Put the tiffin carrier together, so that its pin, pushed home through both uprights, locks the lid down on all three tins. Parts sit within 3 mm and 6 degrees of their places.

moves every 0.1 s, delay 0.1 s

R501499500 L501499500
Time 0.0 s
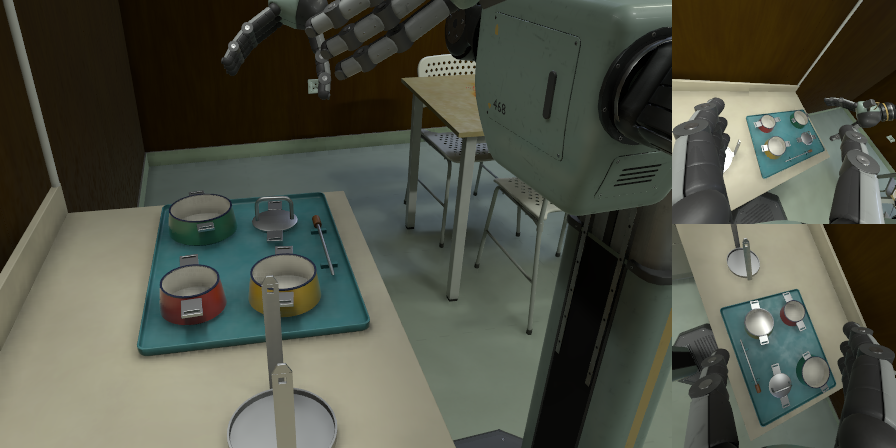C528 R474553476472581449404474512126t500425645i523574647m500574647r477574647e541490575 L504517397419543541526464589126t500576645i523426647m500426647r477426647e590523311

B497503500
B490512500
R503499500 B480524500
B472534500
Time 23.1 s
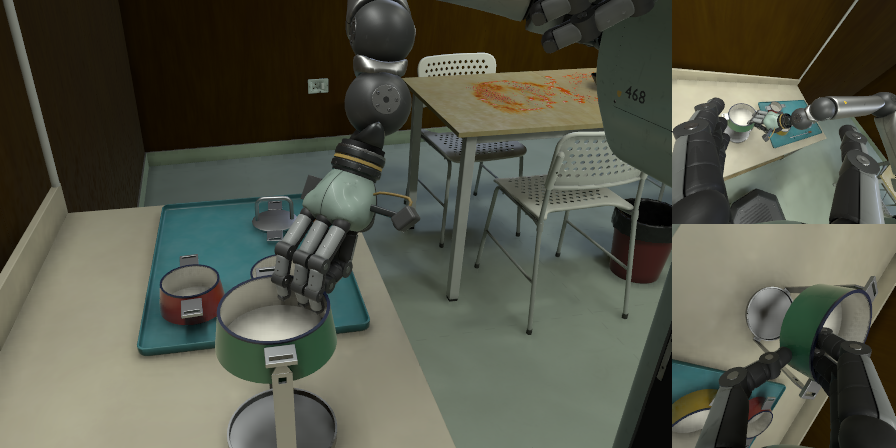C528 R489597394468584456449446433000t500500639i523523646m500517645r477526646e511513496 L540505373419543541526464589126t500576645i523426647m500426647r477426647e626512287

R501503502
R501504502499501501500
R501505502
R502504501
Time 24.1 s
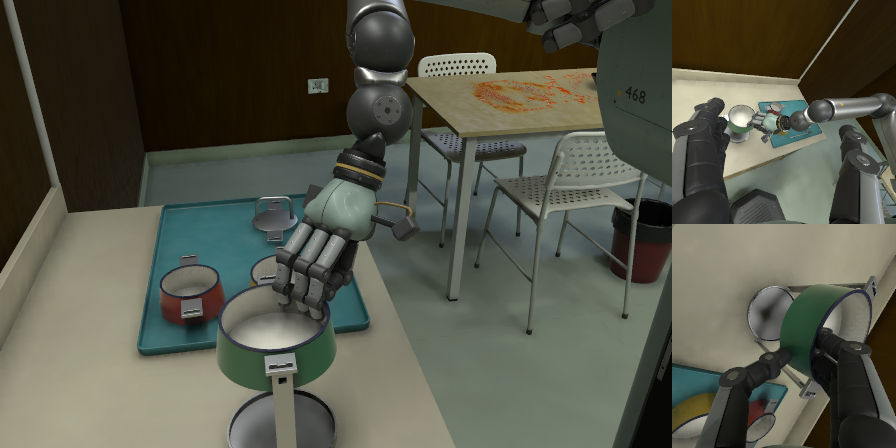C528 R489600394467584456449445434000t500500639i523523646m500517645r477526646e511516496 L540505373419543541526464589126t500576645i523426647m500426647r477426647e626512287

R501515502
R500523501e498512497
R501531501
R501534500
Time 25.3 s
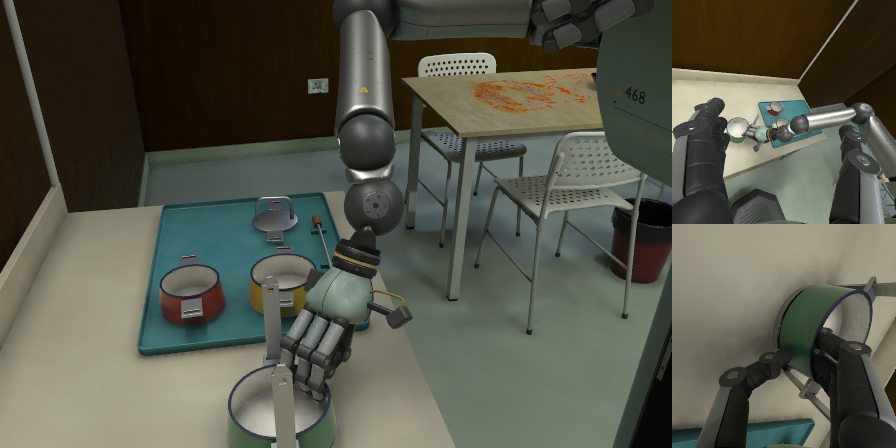C528 R489631394468584456449445434000t500500639i523523646m500517645r477526646e509534492 L540505373419543541526464589126t500576645i523426647m500426647r477426647e626512287

hold
Rt500490504i500505500m500504500r500506500
Rt500489504i500506500
Rt500488505m500504499r500507501
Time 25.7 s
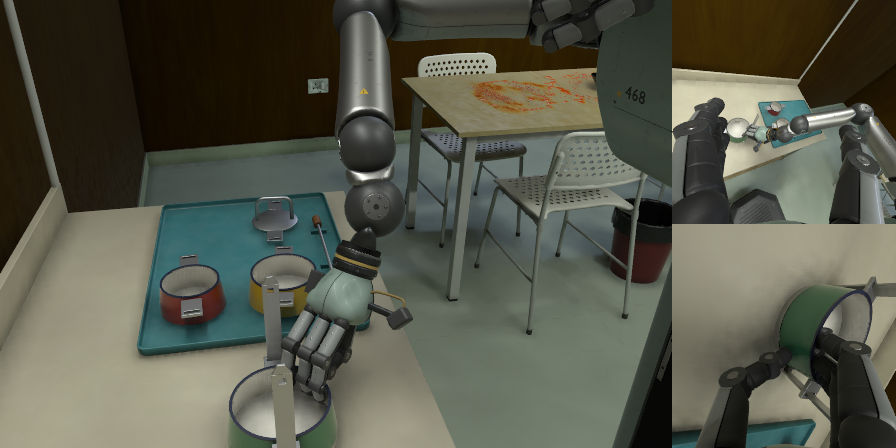C528 R489631394468584455449445434001t500499639i523523646m500517645r477526646e509534492 L540505373419543541526464589126t500576645i523426647m500426647r477426647e626512287

Rt500488504i500507501m500505500r500507501
Rt500495502i500507501m500507501r500507500
Rt500498501i500508501m500508502r500505500
R501500501i500506500m500508502
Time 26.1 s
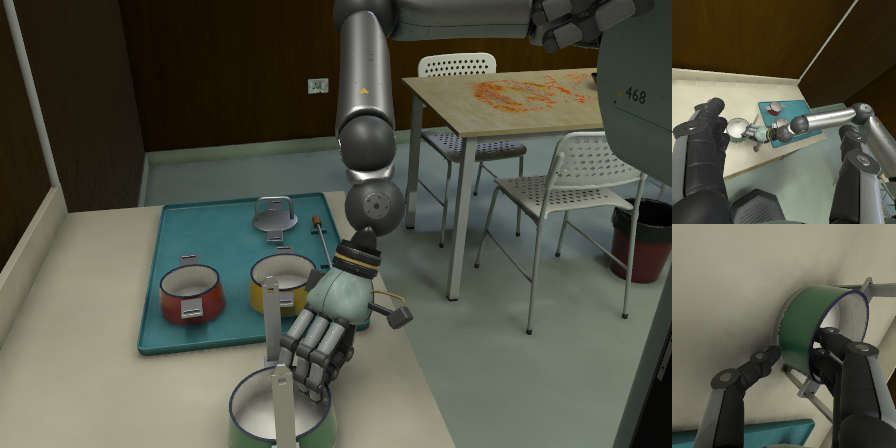C528 R489631394468583455449445434019t500486644i523531646m500523645r477535647e509534492 L540505373419543541526464589126t500576645i523426647m500426647r477426647e626512287

Ri500504500m500508501
Rm500507500
Rm500506500
Rm500505500
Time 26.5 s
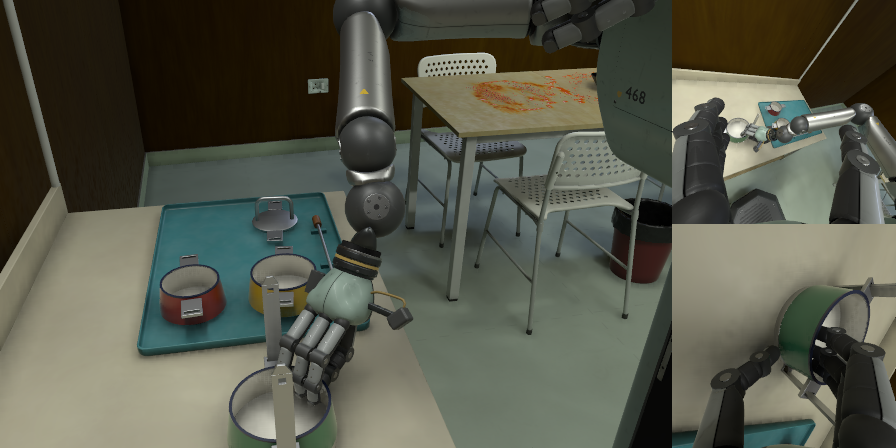C528 R489631394468583455449445434028t500486644i523537647m500533647r477537646e509534492 L540505373419543541526464589126t500576645i523426647m500426647r477426647e626512287

hold
hold
R501496501
R501492502
R502486504
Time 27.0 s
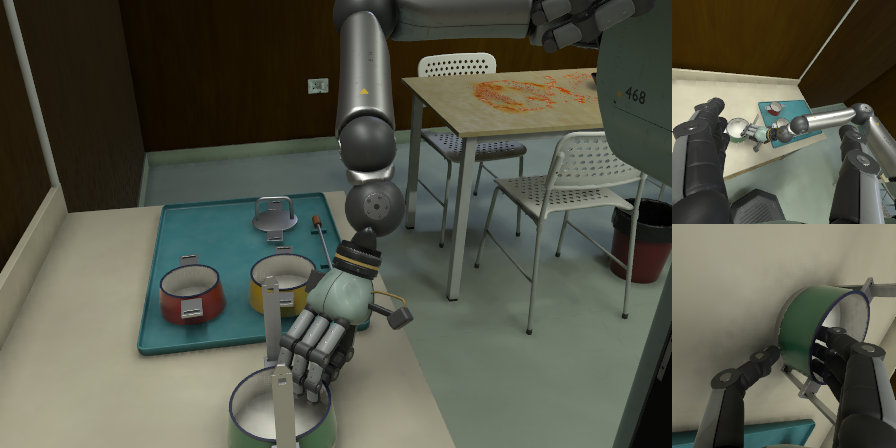C528 R489631394468583455449445434033t500486644i523537647m500537647r477537646e509534492 L540505373419543541526464589126t500576645i523426647m500426647r477426647e626512287

R505483508499500501500
R511482515496500503500
R516485524494499504500e505495535
R517490534493499505500e511501547
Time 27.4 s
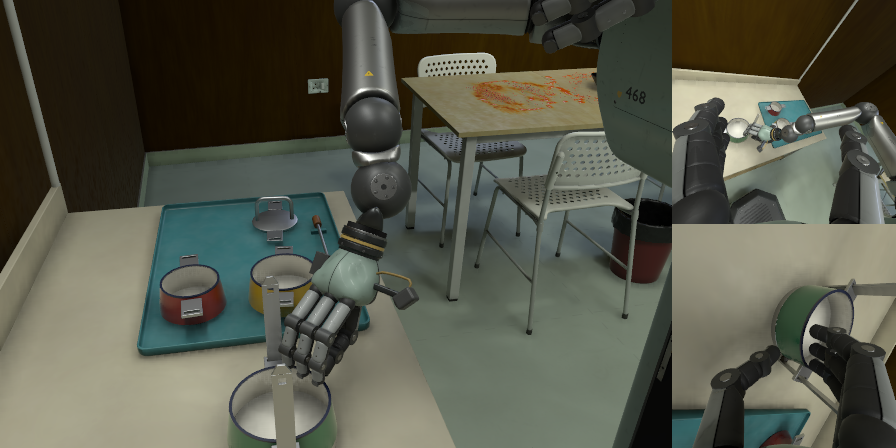C528 R492624397466582453450442435033t500486644i523537647m500537647r477537646e510531498 L540505373419542541526464589126t500576645i523426647m500426647r477426647e626512287

R515493542492500506500e518506557
R509495548493500505500
R502496549495500504500
R495495550497500502500
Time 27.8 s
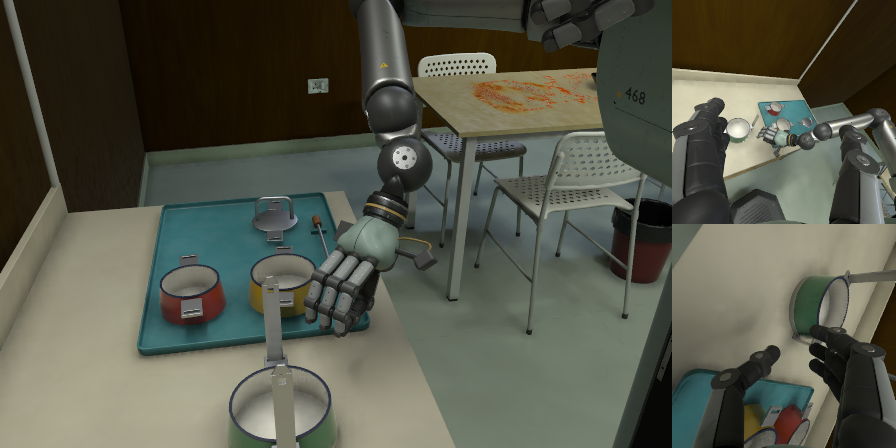C528 R497621414460574445455432441033t500486644i523537647m500537647r477538646e517533522 L540505373419542541526464589126t500576645i523426647m500426647r477426647e626512287

R491494551498499501500e537497552
R489492552e540494546
R490491551501500500500e539495540
R487492550504500498500e533494531
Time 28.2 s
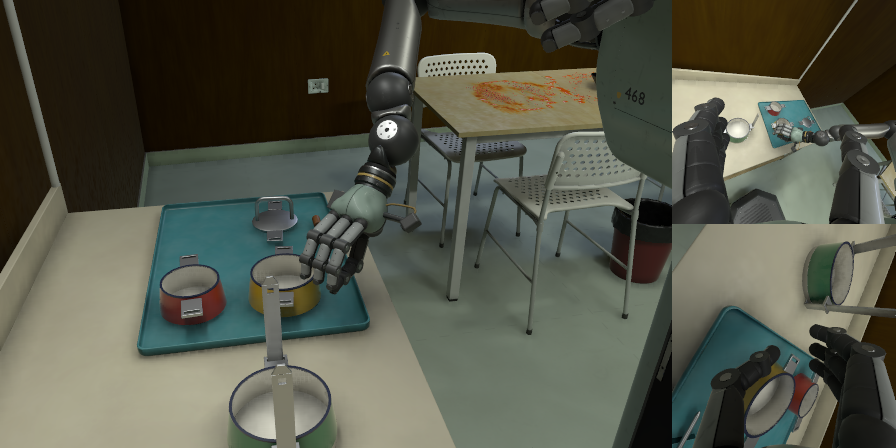C528 R494618436459571442458429444033t500486644i523537647m500537647r477538646e533533545 L540505373419543541526464589126t500576645i523426647m500426647r477426647e626512287

R484495547506500497500e525495521
R482500541507500496500e514495511
R482505532507500495500e503495502
R483508522507500495500
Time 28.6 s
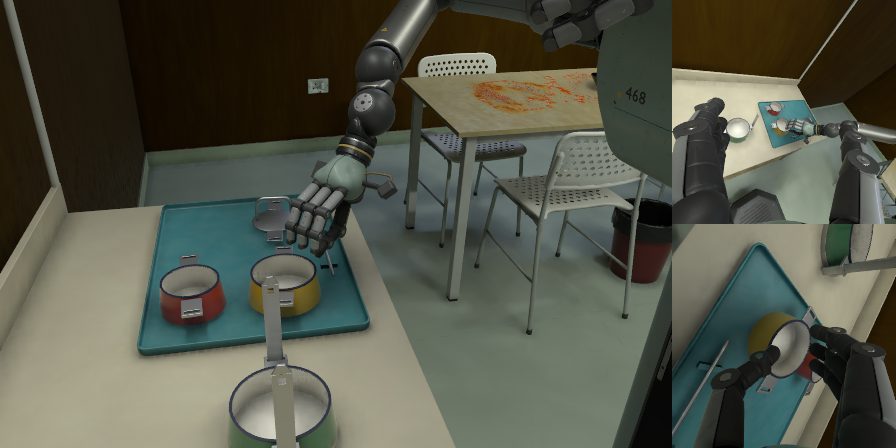C528 R487617456462576447455435439033t500486644i523537647m500537647r477538646e545530555 L541505374419543541526464589126t500576645i523426647m500426647r477426647e626512287

R487510514506500497500
R494508507503500498500
R499505502
R501502500
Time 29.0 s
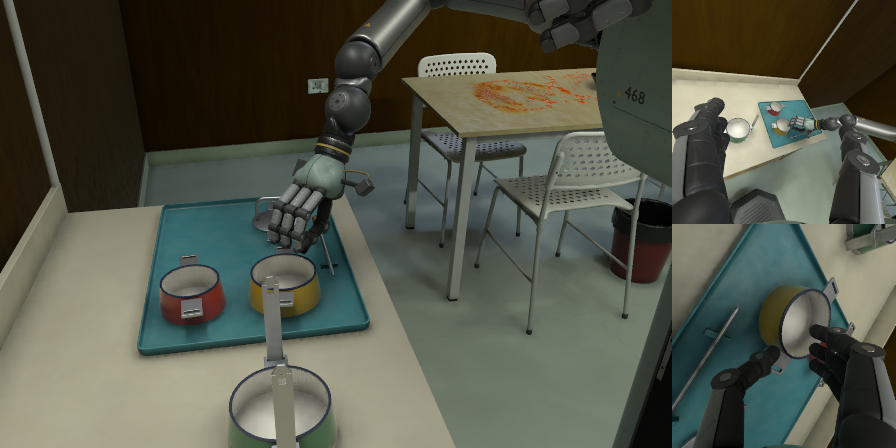C528 R482621463466582453452442434033t500486644i523537647m500537647r477538646e543529554 L540505373419543541526464589126t500576645i523426647m500426647r477426647e626512287

hold
hold
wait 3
R501499499
hold
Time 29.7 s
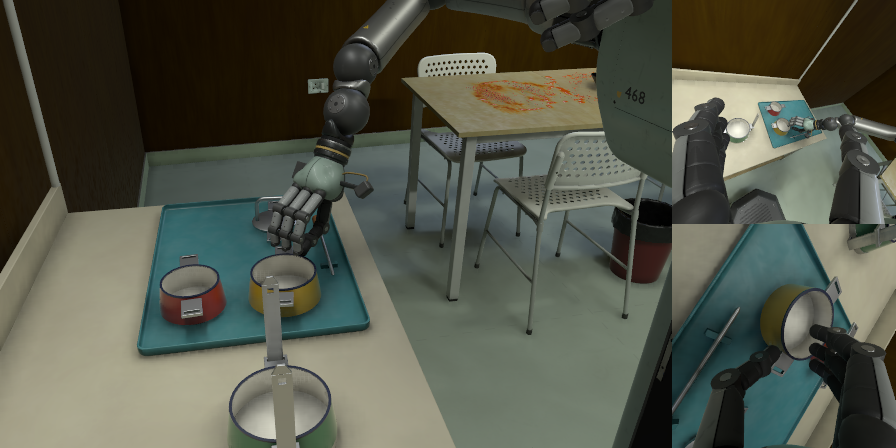C528 R482621463467582453452442434033t500486644i523537647m500537647r477538646e543530554 L540505373419543541526464589126t500576645i523426647m500426647r477426647e626512287

hold
hold
R503502500
R505504500
R506509500
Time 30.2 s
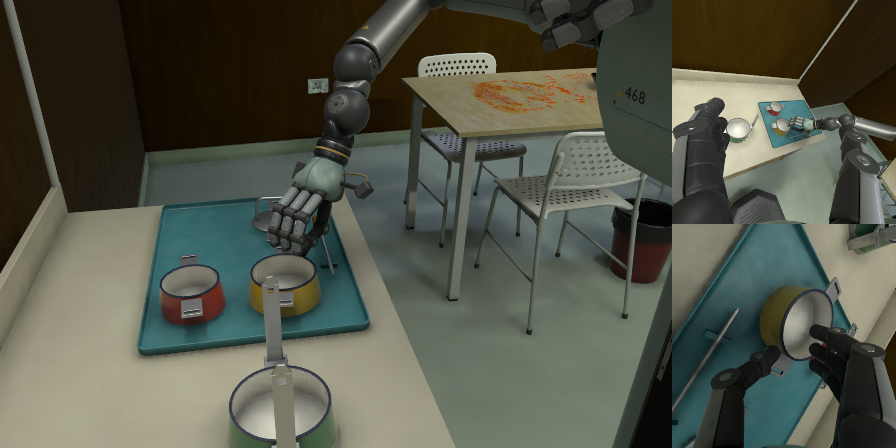C528 R482622463467582453452442434033t500486644i523537647m500537647r477538646e542530553 L540505373419543541526464589126t500576645i523426647m500426647r477426647e626512287

R505513500e498508499 Le500500500
R504517500e497510496
R502518499
R501514499
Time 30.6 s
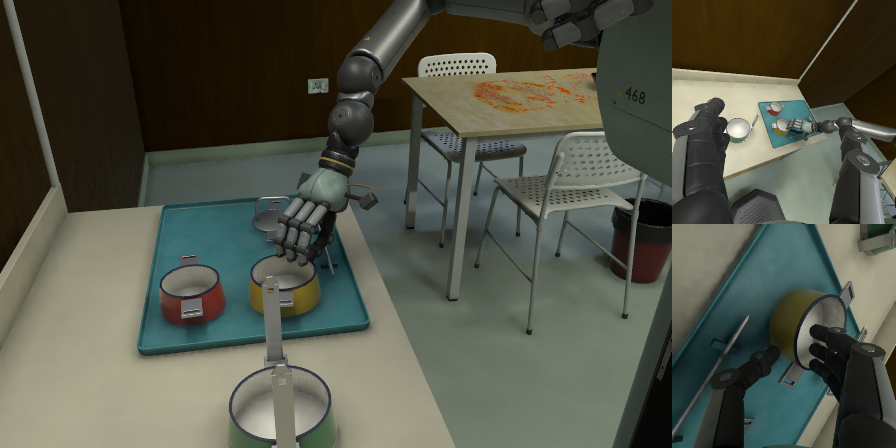C528 R484628463467582453452442434033t500486644i523537647m500537647r477538646e542532553 L540505373419543541526464589126t500576645i523426647m500426647r477426647e626512287

R501510500
hold
hold
Rt500500501
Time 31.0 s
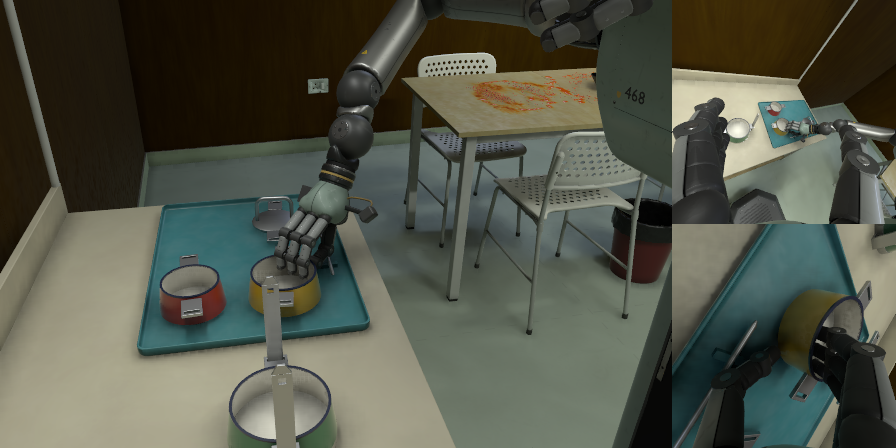C528 R484632463467582453452442434032t500487644i523537647m500537647r477538646e541534552 L540505373419543541526464589126t500576645i523426647m500426647r477426647e626512287

hold
Rt500499501i500495500m500494500r500495500
Rt500498500i500497501m500497501r500497501
Rt500508497i500493499m500493499r500493499
R501500500t500512494i500493499m500493499r500493499
Ri500493499m500493499r500493499
